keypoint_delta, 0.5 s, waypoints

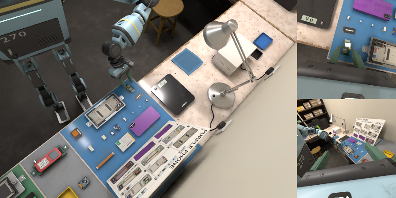R -478 631 222, 94 27 21, 21 2 -98, 110. L 9 987 506, 39 84 -37, -68 -1 -73, 38. Base. Camera 1027, 11 91 39, 99 -12 0

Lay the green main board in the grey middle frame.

R500500500 L508519490503501502502499502 B500500500
